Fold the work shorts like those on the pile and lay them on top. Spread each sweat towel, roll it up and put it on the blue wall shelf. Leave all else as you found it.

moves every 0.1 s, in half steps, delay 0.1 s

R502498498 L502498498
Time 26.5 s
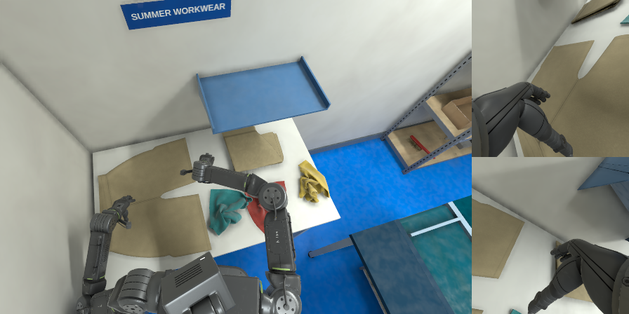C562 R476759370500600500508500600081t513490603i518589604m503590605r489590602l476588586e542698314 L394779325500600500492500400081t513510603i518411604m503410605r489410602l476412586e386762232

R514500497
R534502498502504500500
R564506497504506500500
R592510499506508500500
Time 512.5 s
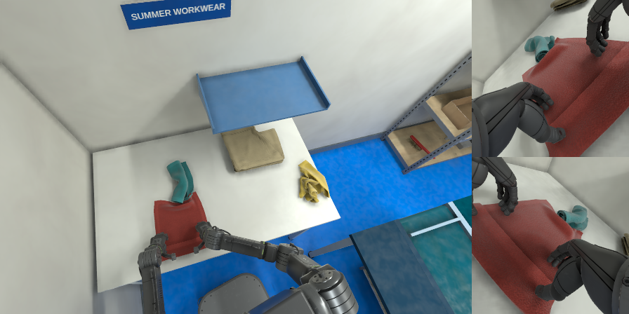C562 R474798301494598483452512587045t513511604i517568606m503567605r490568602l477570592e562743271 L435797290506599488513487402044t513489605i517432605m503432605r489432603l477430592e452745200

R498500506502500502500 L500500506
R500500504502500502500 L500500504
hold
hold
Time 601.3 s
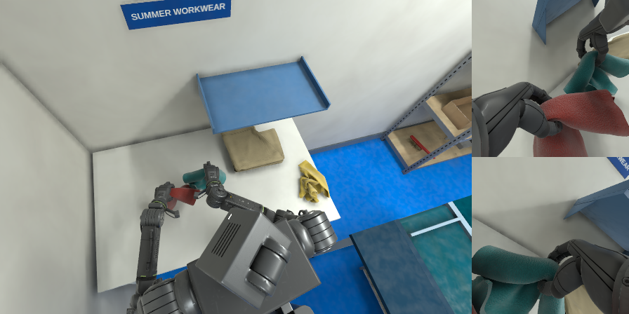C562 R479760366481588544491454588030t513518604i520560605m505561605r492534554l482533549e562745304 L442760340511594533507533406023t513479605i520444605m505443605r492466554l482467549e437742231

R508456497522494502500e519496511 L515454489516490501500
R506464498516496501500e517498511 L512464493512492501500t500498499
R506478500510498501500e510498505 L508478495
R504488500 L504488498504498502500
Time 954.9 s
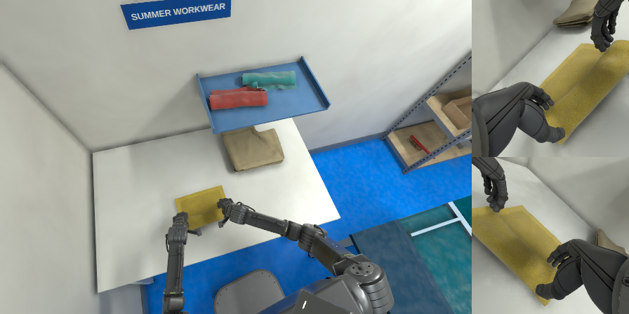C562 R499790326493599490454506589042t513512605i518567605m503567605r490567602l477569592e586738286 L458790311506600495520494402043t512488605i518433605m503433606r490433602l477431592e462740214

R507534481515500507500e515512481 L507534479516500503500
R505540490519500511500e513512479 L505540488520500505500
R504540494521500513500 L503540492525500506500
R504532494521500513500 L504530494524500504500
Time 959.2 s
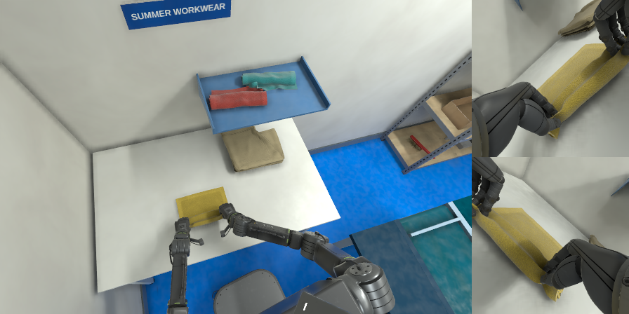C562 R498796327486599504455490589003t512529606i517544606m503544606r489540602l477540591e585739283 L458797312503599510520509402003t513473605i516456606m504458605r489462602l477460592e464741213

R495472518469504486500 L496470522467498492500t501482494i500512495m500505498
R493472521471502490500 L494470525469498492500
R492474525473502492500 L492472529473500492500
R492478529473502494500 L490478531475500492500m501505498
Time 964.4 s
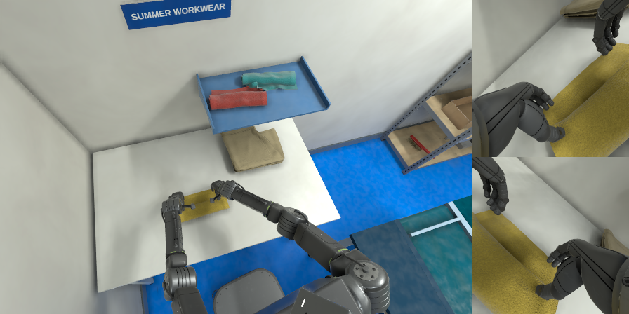C562 R490793350494598481457515589043t513511605i518567605m503567605r489567602l477569592e563723299 L450793337510599487521485404042t513488605i518433605m503433605r490433602l477432592e465726250

R516500473 L514498473 B512501500
R516498467 L518498469 B513501500
R517498463 L519498465 B514501500
R519498463 L519498463 B515500501
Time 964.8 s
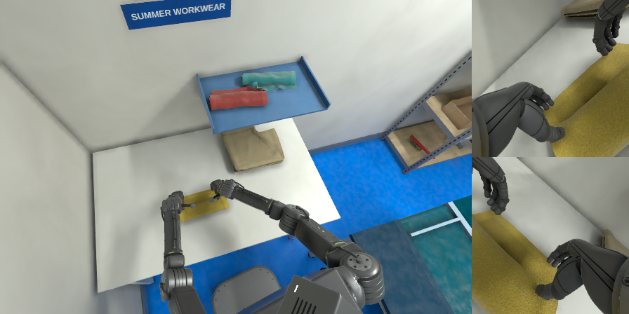C562 R489793351494598481457515589043t513511605i518567605m503567605r489567602l477569592e566727303 L450793338510599486521485404042t513488605i518433605m503433605r490433602l477432592e461731249

R521500462 L519498463 B515500501
R521498464 L519498463 B515500500
R519498463 L519498463 B514501500
R518498465 L518498465 B513501500
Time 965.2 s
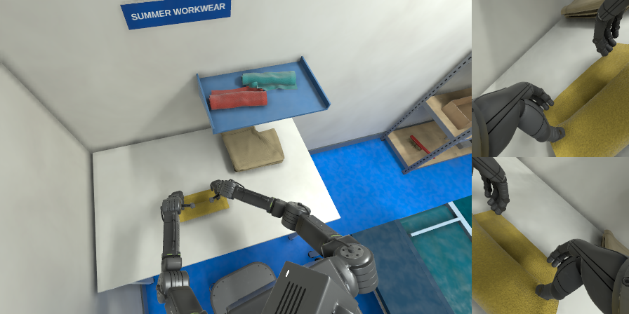C562 R489793351494598481457515589043t513511605i518567605m503567605r489567602l477569592e570730308 L450793338510599487522485404042t513488605i518433605m503433605r490433602l477432592e458735247

R516498467 L516498467 B512501500
R514498471 L514500471 B511500500
R514498477 L514500477 B509500500
R511498481 L513500483 B507500500
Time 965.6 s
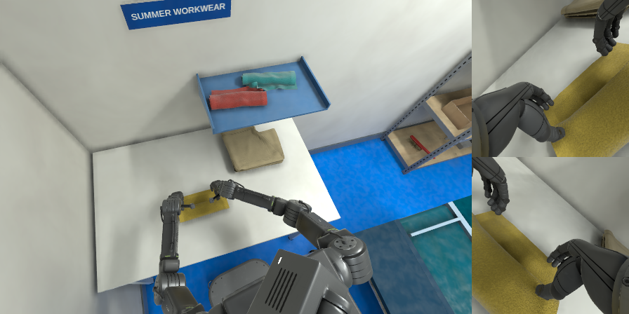C562 R489793350494598481457515589043t513511605i518567605m503567605r489567602l477569592e572732310 L449793337510599487522485404042t513488605i518433605m503433605r490433602l477432592e456737246

R509500485 L509498487
L505498490 B501500500
R504498494
hold
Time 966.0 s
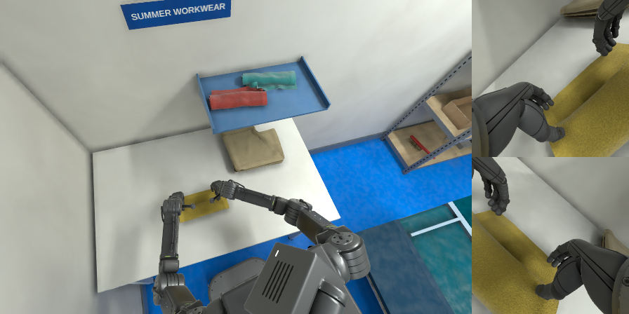C562 R490793350494598480457515589043t513511605i518567605m503567605r489567602l477569592e573733310 L450793337510599487522485404042t513488605i518433605m503433605r490433602l477432592e455737246

hold
hold
hold
hold
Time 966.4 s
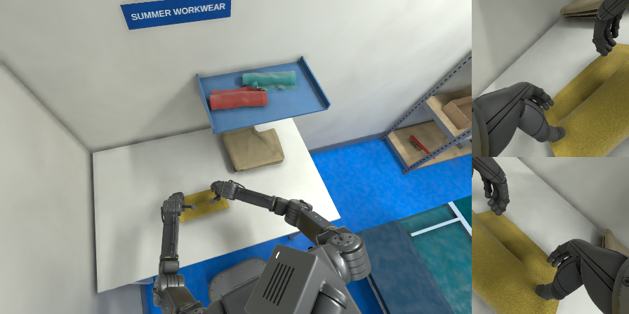C562 R490793350494598480457515589043t513511605i518567605m503567605r489567602l477569592e573733310 L450793337510599486522484404042t513488605i518433605m503433605r490433602l477432592e455737246

hold
R504490496502498500500 L502490496502500502500
R504482494506498500500 L502482494504502502500
R507474487510494499500 L505476486506504504500
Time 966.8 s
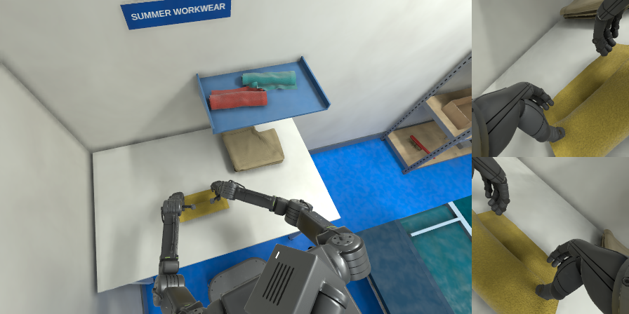C562 R490792349494598481457514589043t513511605i518567605m503567605r489567602l477569592e573733311 L450792336509599487521486403042t513488605i518433605m503433605r490433602l477432592e455738245

R511472479512494499500 L508472475508504505500
R516478469 L512480465508504503500
R519488461506498500500 L511486459506502504500
R517494455 L513494455504500502500
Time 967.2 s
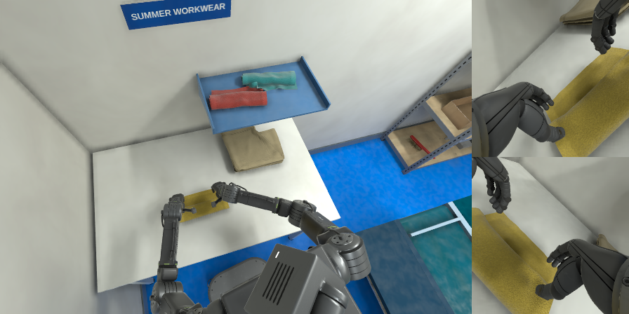C562 R492789345495599487454510588043t513511605i518567605m503567605r489567602l477569592e578734309 L451789332507599492520490402042t513488605i518433605m503433605r490433602l477432592e454739238

R517498453502500502500 L515498453504500500500
R517498453502500502500 L514498451
R517500453504500502500 L515500453504500500500
R515506457506500504500 L513508457506500502500
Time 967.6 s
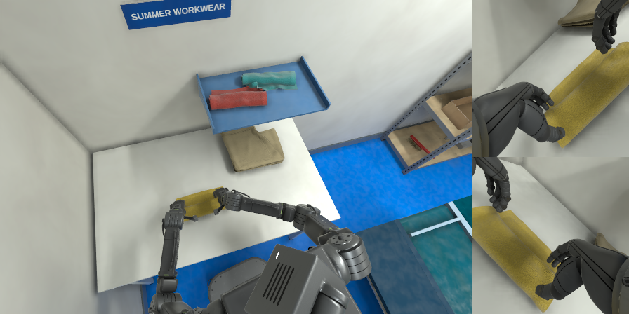C562 R495788338494599488454508589043t513511605i518567605m503567605r489567602l477569592e582737306 L453788324507600494520492402042t513488605i518433605m503433605r490433602l477432592e454740229

R513518463510498505500 L512518465512500503500
R510530475513498507500 L508530475514500503500
R507538483515500507500 L505538484516500503500
R505540490519500511500e510512475 L503540490520500505500
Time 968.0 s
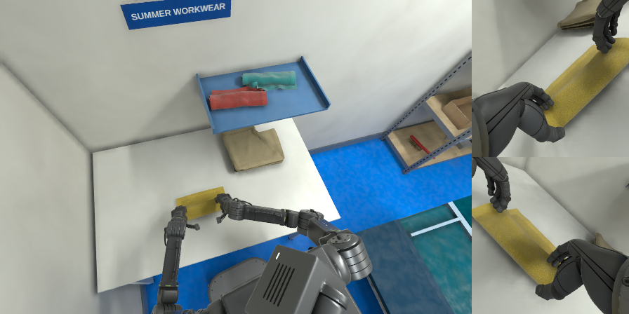C562 R496793333491599495454500589043t513511605i518567605m503567605r489567602l477569592e586739301 L455793320505600501520500402042t513488605i518433605m503433605r490433602l477431592e455742222

R504538494525500512500e510512473 L504538494527500506500
R504530494525500512500 L504528494527500506500
R504520494521500511500 L504518494522500504500
R502512496513500507500 L502512496514500503500
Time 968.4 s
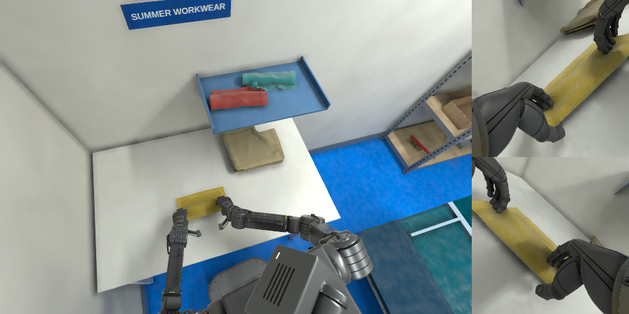C562 R496798333485598508454486588042t513511605i518566605m503567605r489567602l477569592e587741297 L455798320502599515520514403042t513488605i518433605m503433605r490433602l477431592e459743217

L502506498
hold
Rr500500499
hold
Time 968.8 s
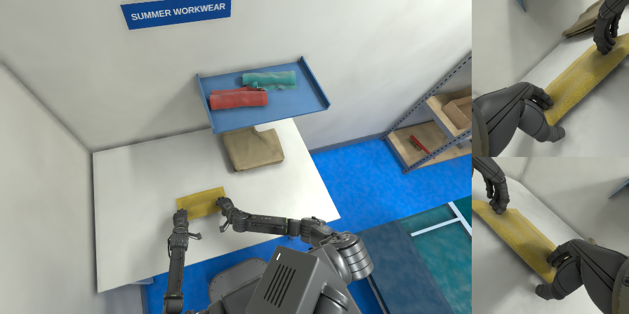C562 R496798333483598511455482587042t513511605i518566605m503566605r489567601l477569592e588742296 L455798319502598518520518404042t513488605i518433605m503433605r490433602l477431592e460743216

R502502498
R500502502t500505500i500495500m500495500r500495500l500495500 L500500502t500495500i500505500m500505500r500505500l500505500
R498500506r500496501 L499500508
R497500508t500505500i500495500m500495500r500496501l500495500 L499498510t500495500i500505500m500505500r500505500l500504500
R497500508t500505500i500495500m500495500r500495500l500495500 L499498510t500495500i500505500m500505500r500505500l500505500
R497500508t500504500i500495500m500495500r500495500l500495500 L499498508t500495500i500505500m500505500r500504500l500505500
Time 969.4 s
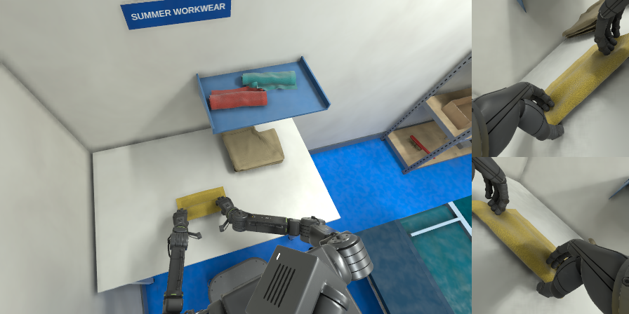C562 R496798334483598511454482587033t513516605i518562605m503562605r489563602l477564592e587742297 L455798321502598518520518404032t513483605i518438605m503438605r490438602l477436592e459743217

R497500508t500504500i500495500m500496500r500495500l500495500 L499500508t500495499i500505500m500505500r500504500l500505500
R498500506t500504500i500495500m500496500r500495500l500495500 L499500508t500495499i500505500m500505500r500504500l500505500
R498500506t500505500i500495500m500496501r500495500l500495500 L499498508t500495500i500505500m500505500r500504500l500505500
R498500506t500505500i500495500m500496501r500495500l500495500 L501498508i500505500m500505500r500504500l501506500
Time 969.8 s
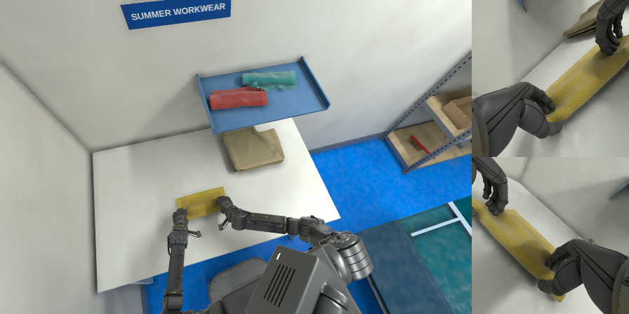C562 R495798335483598511454482587023t513521605i518556605m503556605r489557602l477557592e586741297 L454798322502598518520518404021t513477604i518444605m503444605r490444602l476443592e459743219

R497500508t500505500i500495500m500496500r500495500l500495500 L500498506t500497500i500505500m500505500r500504500l501506500
Rt500506500i500495500m500495500r500495500l500495500 L500500506t500495500i500505500m500505500r500504500l500506500
Rt500506500i500494500m500495500r500495500l500495500 L500500504t500494500i500505500m500505500r500504500l500505500
R500500502t500507499i500494500m500495500r500495500l500495500 L500500502t500494500i500506500m500505500r500504500l500506500
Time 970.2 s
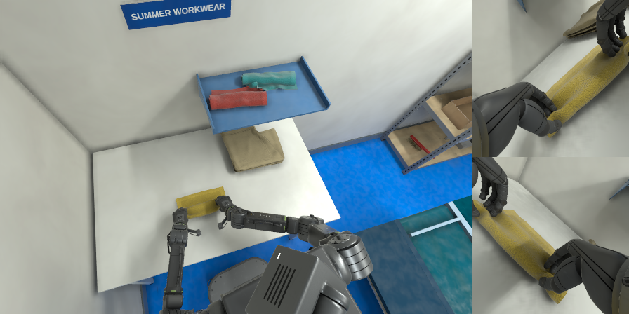C562 R494797336483598511454482587014t513525605i518551606m503551605r489552602l477551592e585741298 L454798323502598518520518404013t513475605i518449606m503449605r490449602l477451592e459743220

R500500502500500500500t500508499i500493500m500494500r500494500l500495500 Lt500493500i500506500m500506500r500504500l500506500
Rt499504499i500492499m500494499r500494500l500495500 Lt500491499i500507499m500506499r500504500l500506500
R502502500i500491498m500493499r500494499l500495500 Lt500496498i500508498m500507499r500504500l500505500
Ri499491497m500493499r501493499l500495500 Lt500496498i500508498m500507499r500504500
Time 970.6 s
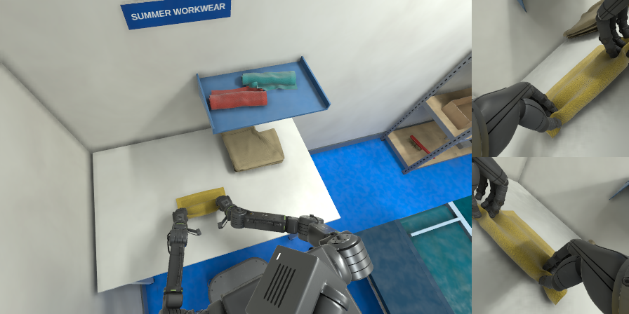C562 R494797337483598511454482587010t513524606i518547607m503548606r489547603l477544592e585741298 L454797324502598518520518404007t513473606i518454606m503453606r490453602l476458592e459743220

Rm501493499r501493499 Lm500507499r500504500
Rt500510498i499495498m501497498r501493499 Lm500502499r500505500
Rt501517496i499493498m501496497r500495499 Lt500490498i499503499m501503498r500506500
Rt501522494i499491497m500495497 Lt501484496i499505498m501504498
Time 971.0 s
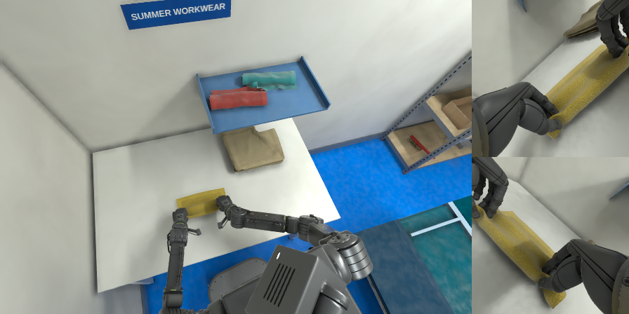C562 R494797337483598511454482587009t513523606i518544606m503545606r489541603l477540592e585741298 L454797324502598518520518404007t513476606i518457606m503456606r490458602l476460592e459743220

Rt501522493i499489496r501496498 Lt501478493i499508496m501506497
Rt501521493m500495498 Li499509496
Rt501522493i499489496m501494498 Lt501480493
hold
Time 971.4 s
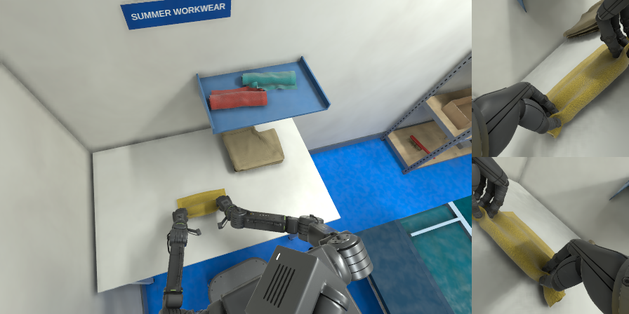C562 R494797337483598511454482587005t514526606i519543606m503544606r489541603l477540592e585741298 L454797324502598518520518404003t513473605i519456606m504457606r490461602l476460592e459743220

R502500502494502496500 L500496500494500498500
R502494504490502495500i498488495m500494497 L500490504490500497500
R501486508481504491500r500498499 L499482508480498495500
R499478512477504488500 L497476514474498496500
R497474516473504486500t501522492m501494497 L497472516470498494500
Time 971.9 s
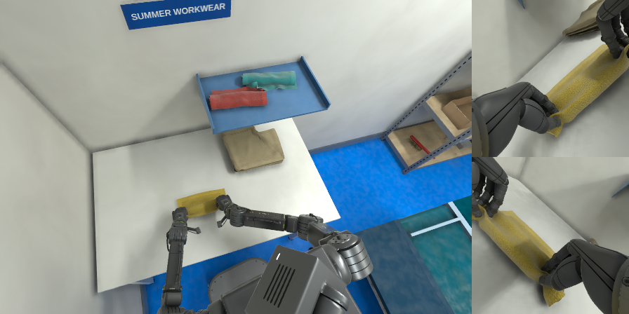C562 R494796337486599505455489589005t514526606i520543606m503544606r490539602l477540592e584740300 L454796324503599511520510403003t513472605i519456606m504457606r490462602l476460592e457742224

R495474518471504486500 L495472520468498494500
R494474523471504488500r501499499 L496474522469498492500
R494474525471502492500 L494476527473498492500
R496478528473502494500 L494478530475500492500
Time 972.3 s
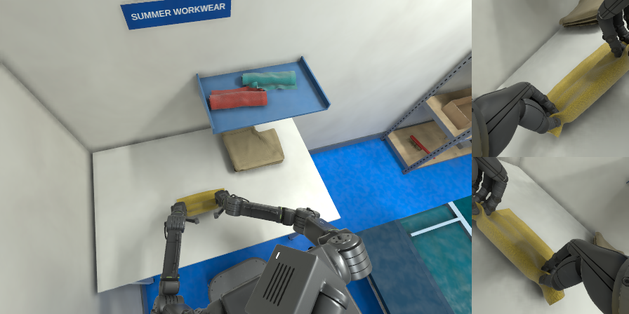C562 R493792340493599489457507590004t514526606i520543606m504543606r490539601l477540592e579737306 L453792327507600494522492403002t513472605i518457606m504458605r490462602l476460592e455740234

R496480530476500496500 L494480532477500492500
R496484534478500496500r500501500 L494484534479500493500
R494488534480500495500e472474534 L495488536481500493500
R494494534482502497500e470474530 L495494536484500495500
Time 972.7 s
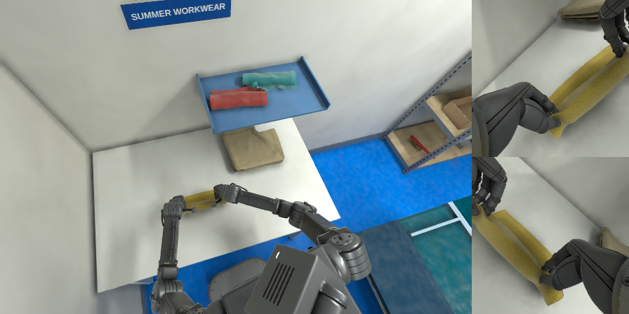C562 R492789345496597475458521588004t514526606i520543606m504543606r490539601l477540592e575733311 L452789333512598481521479405002t513472605i518457605m504458605r490462602l476460592e454737245

R495498536486502499500 L495498536488500495500
R495502536488502499500 L492500535490500497500
R494504534492500499500 L494504534492500497500
R496510530494500498500 L494510530
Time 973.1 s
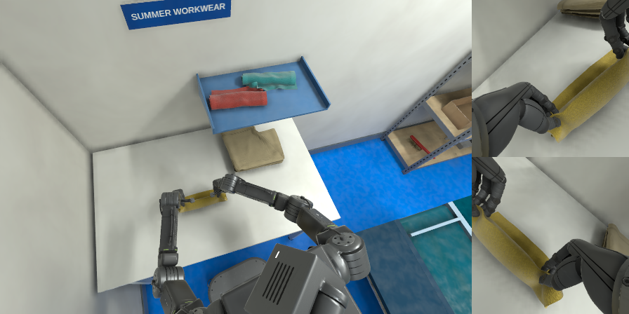C562 R491789351497594467459529586004t514527606i520543606m504543606r490539601l477540592e571730314 L451789339515595474520471406002t513472605i518457605m504458605r490462602l476460592e455733255

R498514526 L496514528e503474546
R497516520 L496516522e498478534
R499514514 L497514514e496480526
R499510508 L499508508e497488518
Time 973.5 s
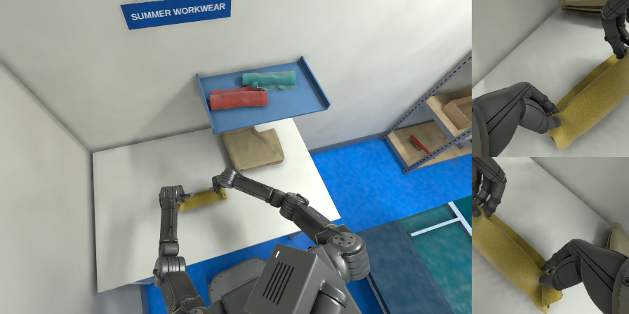C562 R490791355498594465459531586004t514527606i520543606m504543606r490539601l477540592e567728315 L450791344515595472520469407002t513472605i518457605m504458605r490462602l476460592e455730261

L500504502
hold
hold
hold
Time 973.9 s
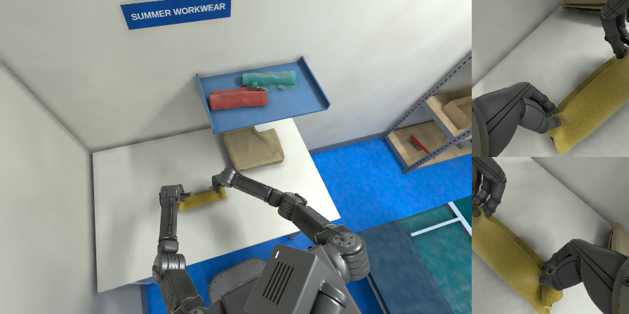C562 R490792356498594465459531586004t514527606i520543606m504543606r490539601l477540592e566728315 L450793344515595472520470407002t513472605i518457605m504458605r490462602l476460592e455729261

R500498504502500500500t500519494i497491496m499496498r499502501l500501500 L500496504t501484494i499507497m500503498r499498500l500498500
R499496508504500502500t500507497i498502500m499506500r499512502l497510502 L499496508504500502500t500495497i499496500m499493500r499492501l498492501
R497496510506500502500t499492499i500519501m500516500r499521502l498520502 L499496510506500502500t500510500i500482501m499481501r499478502l498479501
R497496510508500501500t500485499i499521499m500519500r500521500l500523500 L499496510506500504500t500516500i499477500m500478500r499476501l501474500
R497496508508500501500t499483499i499520497m501517499 L499496510506500504500t500517500i499481499m500483500r500484499
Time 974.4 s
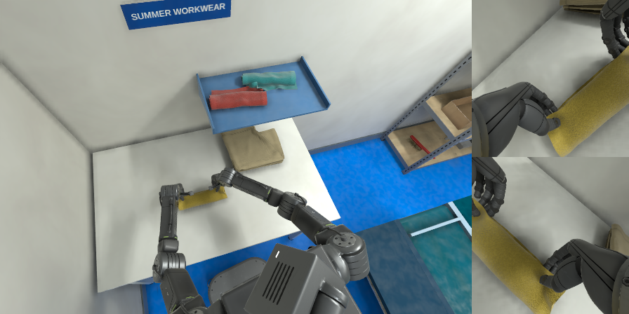C562 R490792358497595468459528587024t513521605i519558607m503557606r489558603l474558594e565727315 L449792346514596475520472406025t513479605i518442606m503442606r488443604l475441593e455729262

R497496508506500502500t500490500i499510499r500509499l501507499 L499498508506500504500t500510500i499491499r501492498
R497498508506500502500i500503500m500504500l501505499 L499498508506500502500t500504500r501494499l501497499
R497498508506500502500r500503500l501504499 L499498510506500502500t500501500
R497498510508500501500t500501500 L499496510508500501500
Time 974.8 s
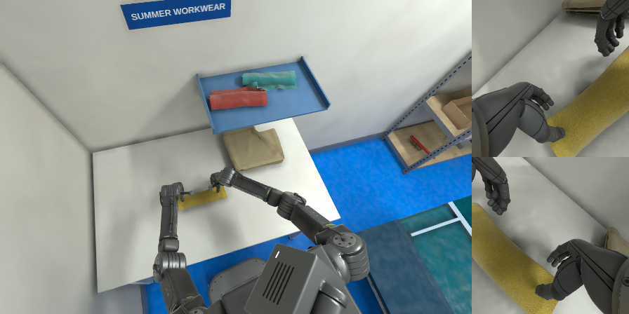C562 R489792360496596471459525588043t513511605i518567605m503567605r489567602l476568592e565727315 L449792348513597478521475405043t513489605i517433605m503433605r489433602l477432592e455729263

R497496510508500503500t500501500 L499496510508500503500
R497496510508498503500 L499496510
R497498510 L499498510506500502500
R497498510506500502500 L499498512506500502500
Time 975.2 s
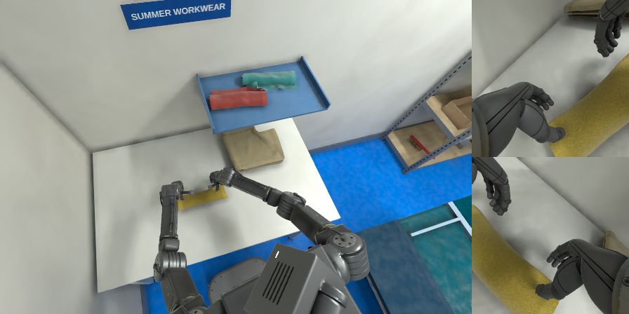C562 R488792362495597475458521588042t513512605i518567605m503567605r489567602l477569592e564727316 L448792350512598481521479404043t513488605i517433605m503433605r489433602l477431592e456728263

R497498510506500502500 L499498510508500501500
R497498508508500501500 L499498508508500503500
R498500504508500501500 L498498506
R500500502 L500498502504500502500
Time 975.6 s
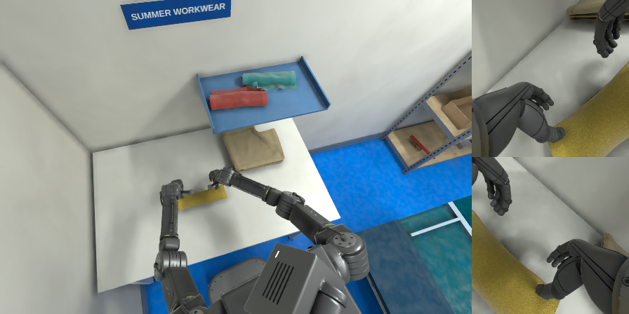C562 R487792364495598479458517589042t513512605i518567605m503567605r489567602l477569592e564727316 L448792352511598485521483404043t513488605i517433605m503433605r489433602l477431592e456728263

hold
hold
hold
R504494496t500494500i500505500m500505500r500506500l500505500 L502496494t500505500i500495500m500494500r500495500l500494500
R503492490502500500500t500489500i500511500m500511500r500511500l501508499 L503494490502500502500t500511500i500489500m500489500r500489500l500492499
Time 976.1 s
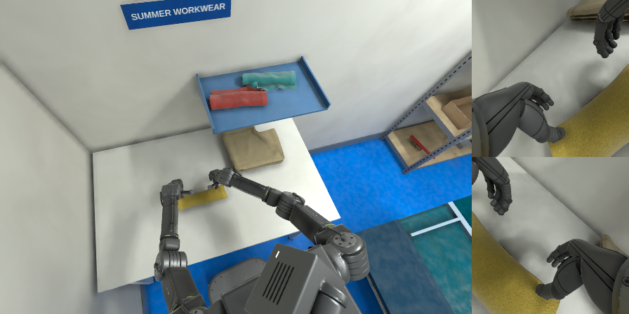C562 R487792364494598480458516589044t513511605i518568605m503568606r489568602l476571592e564727315 L448792352511598486521484404045t513489605i517432605m503432605r489431602l477429592e456729263

R505488484504500502500t500484500i500515500m500516500r500515500l501511497 L505490486504500502500t500515500i500485500m500485500r500486500l500489497
R507486479506502502500t500483499i500516499m500517500r500516500l500511496 L507488479506500502500t500517499i500484499m500483500r500486500l500488495
R508488475506502502500t500488498i500511498m500512499r500510500l500509496 L506488475506500502500i500489499r500488500
R508490473508502501500i500506499r500507499l499507497 L508490473506500502500t500507499l499493496
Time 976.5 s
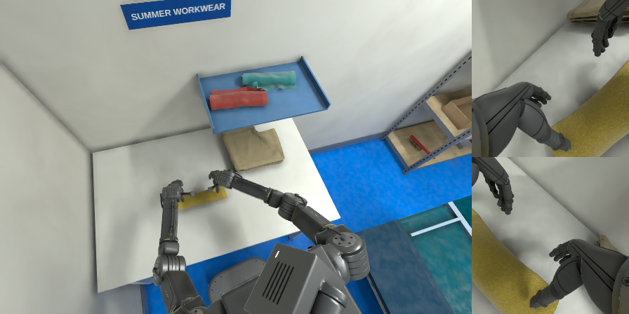C562 R488790362494598483458513590081t513491604i518587605m503587606r489587603l477585588e567729314 L448791350509599489521487403081t513508604i517412605m503413606r489414603l477416588e455731258

R506494473508502501500 L508492473508500501500
R508496471508500499500m500501500 L510496473508500501500
R508500471508500499500 L510498473508500503500
R508500471510500501500 L510500473508500503500
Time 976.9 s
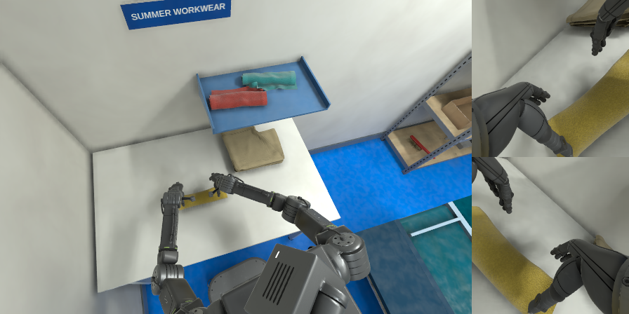C562 R489790357493599488459508591081t513490603i518589604m503590605r489590602l476588586e571731312 L449790346508599493522492403081t513511603i517411604m503411606r489410602l477415587e454734252

R508504473512500501500 L510504471510500505500
R506506475512500501500 L508506473510500503500
R507512479510500501500 L507512479508500503500
R505518486 L505518486506500502500
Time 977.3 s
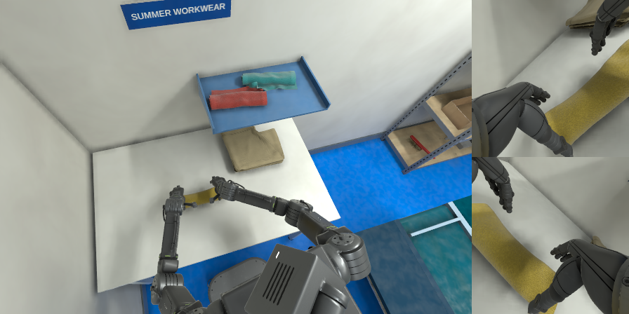C562 R490791354493600494459502591081t513490603i518589604m503590605r489590602l476588586e573734310 L450791342506600499522498402081t513511603i517411604m503411606r489410602l477415587e454737245

R503524492504500502500 L505522492504500502500
R502524494 L504524496
R502524496 L504524498
R502524498502500500500 L502524498502500500500
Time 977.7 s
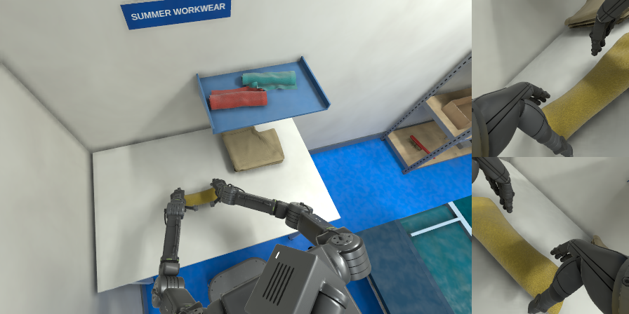C562 R490795353492600496459500591081t513490603i518589604m503590605r489590602l476588586e573735308 L451795341505600501522499402081t513511603i517411604m503411606r489410602l477415587e455738244

R502524498 L502524498
R502524498 L502524496
R502520498e492498503 L502520498
R502516498 L500516498
